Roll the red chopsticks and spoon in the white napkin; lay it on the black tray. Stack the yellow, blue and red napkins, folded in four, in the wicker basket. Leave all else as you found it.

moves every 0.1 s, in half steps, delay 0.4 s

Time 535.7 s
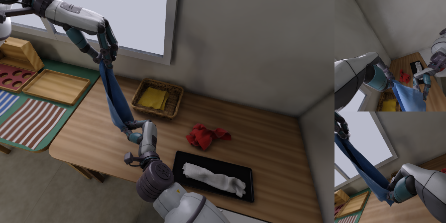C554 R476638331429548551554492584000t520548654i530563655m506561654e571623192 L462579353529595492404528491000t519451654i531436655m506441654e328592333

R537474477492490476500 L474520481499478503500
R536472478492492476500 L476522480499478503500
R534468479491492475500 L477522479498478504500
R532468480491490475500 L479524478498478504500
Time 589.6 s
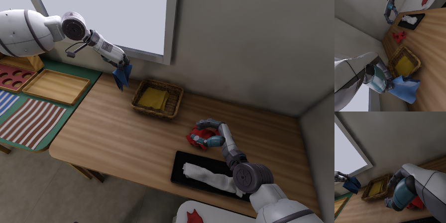C554 R544643330427552544552500586037t521529653i530587654m506586654e586590174 L454636416511591539404501527000t520456654i530438654m506440654e323587358

L501520502e507500503
L501526502498500501500
L504524502
L506526501498500501500
L506526501
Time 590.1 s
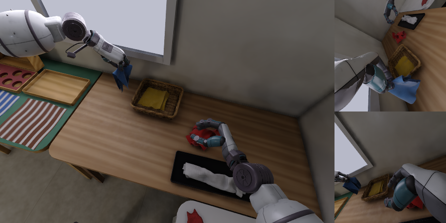C554 R544643330427552544552500586037t521529653i530587654m506586654e586590174 L454638416511592539404500527000t520456654i530438654m506440654e323587358

L506524501498500501500
L507524500
L509524499
L510524496498500501500
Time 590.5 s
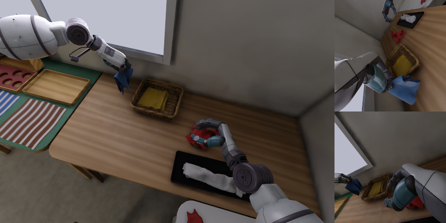C554 R544643330427552544552500586037t521529653i530587654m506586654e586590174 L455643416511592538404500527000t520456654i530438654m506440654e324588359

L512522497497500502500
L515522498496500500500
L518520496496500500500e520502509
L522520493494500501500
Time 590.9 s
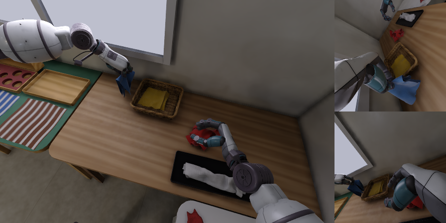C554 R544643330427552544552500586037t521529653i530587654m506586654e586590174 L456648416510592537404500527000t520456654i530438654m506440654e326590359

L526518493
L531518493494500501500
L529516494494500501500
L529516494495500503500
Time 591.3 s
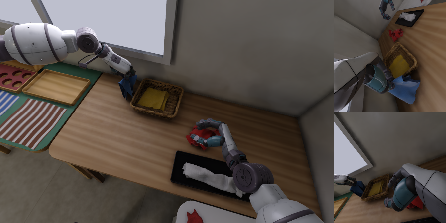C554 R544643330427552544552500586037t521529653i530587654m506586654e586590174 L460653416509594534404500527000t520456654i530438654m506440654e329592361

L526516493495500503500
L526516493496500505500
L525514494495498508500
L525514494495498508500e535494511
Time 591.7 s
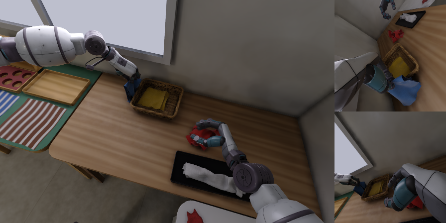C554 R544643330427552544552500586037t521529653i530587654m506586654e586590174 L466657414508595529404500527000t520456654i530438654m506440654e335593363

L523512495495498508500
L522512493495498508500
L522512493495498508500
L521512496495500508500
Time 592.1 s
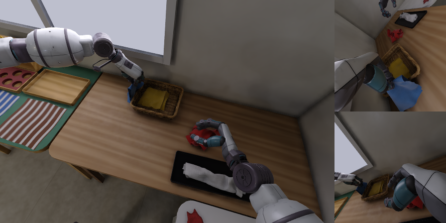C554 R544643330427552544552500586037t521529653i530587654m506586654e586590174 L471660412504596526404497527000t520456654i530438654m506440654e342595365

L520510495495500508500
L518508496494498506500
L512506497
hold
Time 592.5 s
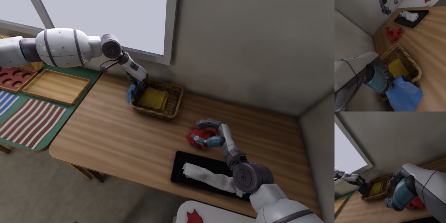C554 R544643330427552544552500586037t521529653i530587654m506586654e586590174 L475663411498597522404492526000t520456654i530438654m506440654e349594367

hold
hold
L508502497499500506500
L518504496496500509500
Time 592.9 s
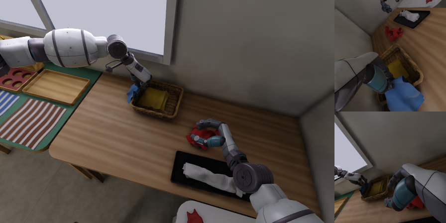C554 R544643330427552544552500586037t521529653i530587654m506586654e586590174 L478665410495598519404490525000t520456654i530438654m506440654e354594368

L527506495495500510500
L527506495495498510500
L526506493495498510500e546488506
L529506494496498512500
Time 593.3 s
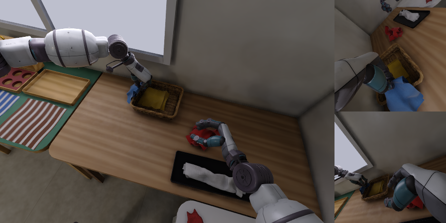C554 R543643330427552544552500586037t521529653i530587654m506586654e586590174 L479665410493598519404488526000t520456654i530438654m506440654e356594368

L531506493494500513500
L532508492494500513500
L532508492496498512500
L531506493497498511500
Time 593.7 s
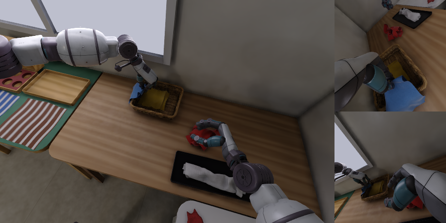C554 R544643330427552544552500586037t521529653i530587654m506586654e586590174 L485666409485598514405482525000t520456654i530438654m506440654e365593370

L528506492499500510500
L526506493499500510500
L526506493499500510500
L523504495500500507500
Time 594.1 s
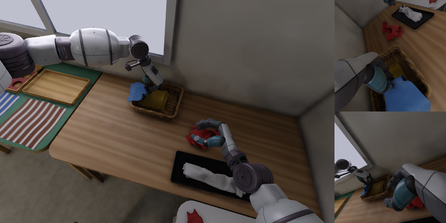C554 R544643330427552544552500586037t521529653i530587654m506586654e586590174 L491668407476597510407474525000t520456654i530438654m506440654e377592370

L512502497
hold
hold
L500500500
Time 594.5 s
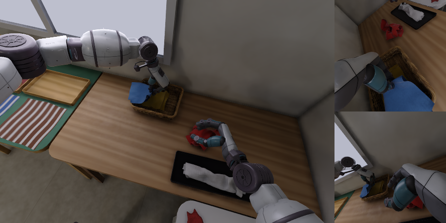C554 R544643330427552544552500586037t521529653i530587654m506586654e586590174 L496669405469595509409468526000t520456654i530438654m506440654e387592370

hold
hold
hold
hold
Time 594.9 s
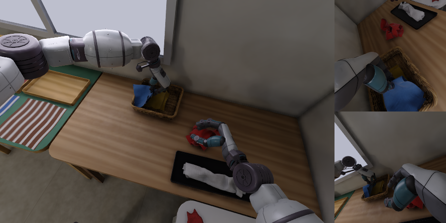C554 R543643330427552544552500586037t521529653i530587654m506586654e586590174 L497669405469595509409467526000t520456654i530438654m506440654e389592370

hold
L508502497499498503500
L516506495500498504500e525492499
L520508495501498506500
L520508495503496508500
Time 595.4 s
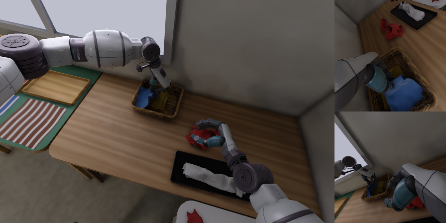C554 R544643330427552544552500586037t521529653i530587654m506586654e586590174 L497669405469595509409467526000t520456654i530438654m506440654e389592370

L522510491503496508500
L522512493501496506500
L522512491501496506500
L521514492503494508500
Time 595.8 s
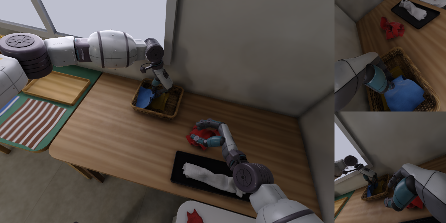C554 R544643330427552544552500586037t521529653i530587654m506586654e586590174 L500670404465593509410464524000t520456654i530438654m506440654e393591369

L523516491
L519516493503496505500
L517516494501496506500
L516516495501496506500
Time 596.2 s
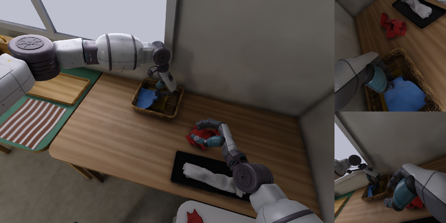C554 R544643330427552544552500586037t521529653i530587654m506586654e586590174 L504673403460591509411459521000t520456654i530438654m506440654e400592368

L515516493500496504500
L513514494502496503500
L508510497
L502504499
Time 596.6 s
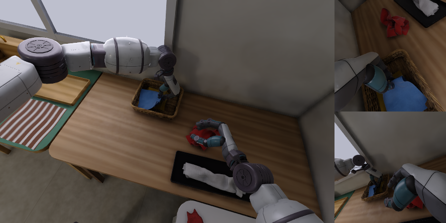C554 R544643330427552544552500586037t521529653i530587654m506586654e586590174 L508676401456589508412455517000t520456654i530438654m506440654e407593366

hold
hold
hold
hold
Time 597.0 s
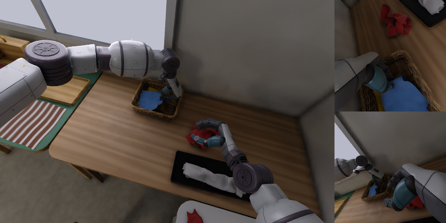C554 R544643330427552544552500586037t521529653i530587654m506586654e586590174 L510679400454588508413453515000t520456654i530438654m506440654e412594365

Lt503488496i500499500m500498499
Lt502500499i500490501m500488501
Lt502508499i500482500m500485500
Lt501512500i500489498m500484501
Li500487499m500489500
Lt500504500i500494500
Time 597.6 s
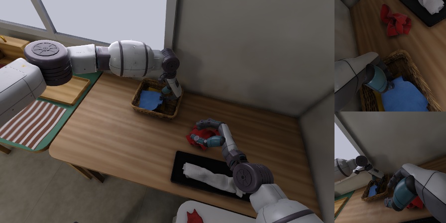C554 R544643330427551544552500586037t521529653i530587654m506586654e586590174 L510678400454588508413453515000t520456654i530438654m506439654e411594365

Lm500498500
hold
hold
hold
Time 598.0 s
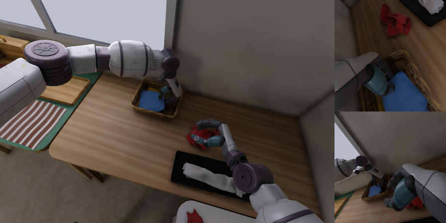C554 R544643330427552544552500586037t521529653i530587654m506586654e586590174 L510678400454588508413453515021t521464653i530423654m506422654e411594365

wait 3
L510490496499500498500
L518478496498500497500e511486498
L520468495498500497500
L514466496499500494500
L505462497498500489500
L497458499497500488500
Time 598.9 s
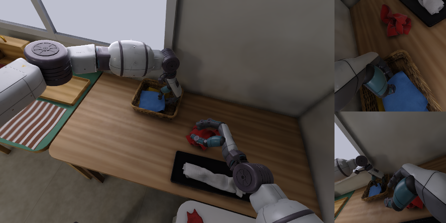C554 R544643330427552544552500586037t521529653i530587654m506586654e586590174 L511678400454589508413453515025t521465653i530419654m506419654e411594365

L493456500497500488500
L493458500496500486500e460484511
L493458500496500486500
L490458499497500488500
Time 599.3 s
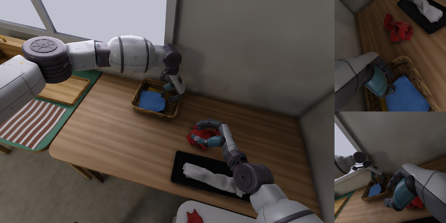C554 R544643330427551544552500586037t521529653i530587654m506586654e586590174 L514671399458591507411458516025t521465653i530419654m506419654e411591366

L487462498498500489500
L487466501498498489500
L491480501
hold
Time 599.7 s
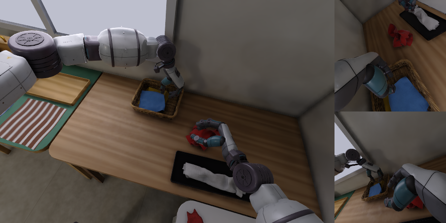C554 R544643330427551544552500586037t521529653i530587654m506586654e586590174 L513662399468594505407467517025t521465653i530419654m506419654e402588368

hold
hold
hold
hold
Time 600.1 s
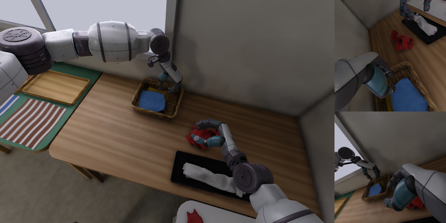C554 R543643330427551544552500586037t521529653i530587654m506586654e586590174 L511655399474597504405474516025t521465653i530419654m506419654e395586369

L494506509500500496500
L490514518499500491500
L484522524497498488500
L484524524497498488500
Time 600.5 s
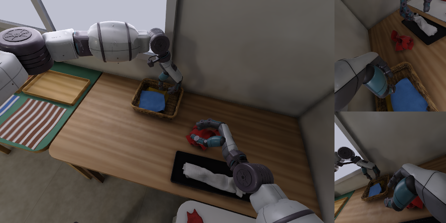C554 R544643330427551544552500586037t521529653i530587654m506586654e586590174 L511655399474596504405474516025t521465653i530419654m506419654e396586369

L486528523498498485500e468524501
L486530523498498485500
L486532518498498485500
L488536515498498485500
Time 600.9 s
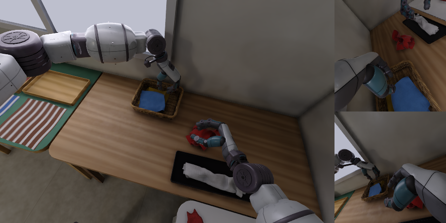C554 R544643330427551544552500586037t521529653i530587654m506586654e586590174 L510658402479598503404479516025t521465653i530419654m506419654e392590370

L491532512499498487500
L495532508498498489500
L496532505499500491500
L496528505499500491500
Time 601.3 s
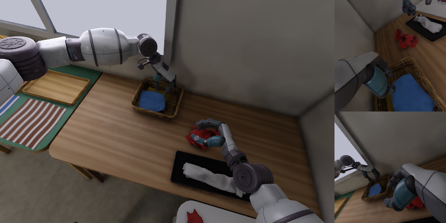C554 R544643330427551544552500586037t521529653i530587654m506586654e586590174 L507664406489599501402489515025t521465653i530419654m506419654e385595370

L497518502
hold
hold
hold
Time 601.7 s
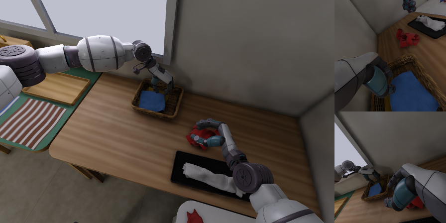C554 R544643330427552544552500586037t521529653i530587654m506586654e586590174 L506671408498600500401498514025t521465653i530419654m506419654e381602369

hold
hold
L499504498
L501506497
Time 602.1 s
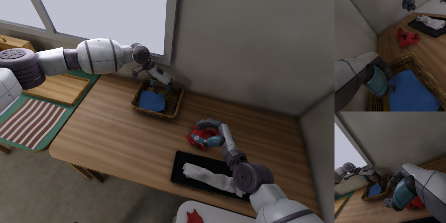C554 R544643330427552544552500586037t521529653i530587654m506586654e586590174 L506673408500600500401500514025t521465653i530419654m506419654e380604369

L500508496e498496501
L500508496
L498508497
L498508497
L500510496
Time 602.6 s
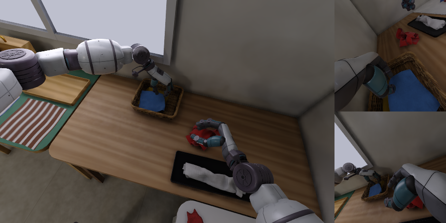C554 R544643330427552544552500586037t521529653i530587654m506586654e586590174 L506674408500600500401500514025t521465653i530419654m506419654e380605369

L500512496
L500512496
L498510497
L498508497
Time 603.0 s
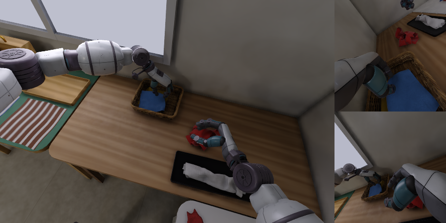C554 R544643330427552544552500586037t521529653i530587654m506586654e586590174 L505675407500600500401500514025t521465653i530419654m506419654e380605369

L498508497
L500508496
L500508496502500499500
L501508497
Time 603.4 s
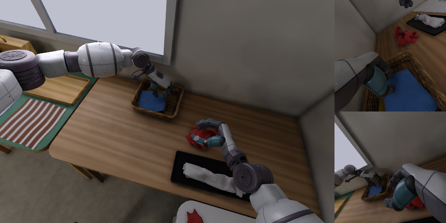C554 R544643330427552544552500586037t521529653i530587654m506586654e586590174 L505678406500600500401500514025t521465653i530419654m506419654e379606368

L499508498
hold
hold
hold
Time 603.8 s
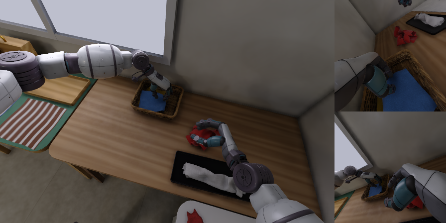C554 R544643330427552544552500586037t521529653i530587654m506586654e586590174 L505679405500600500401500514025t521465653i530419654m506419654e379607368

L499502498
L499504498
L500506500
L500506500
L499508498
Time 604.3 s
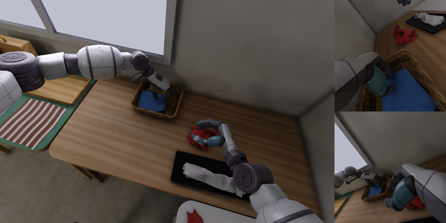C554 R544643330427552544552500586037t521529653i530587654m506586654e586590174 L505680405500600500401500514025t521465653i530419654m506419654e378607368

L499508498
L499508498
L500508500498498501500
L499508498
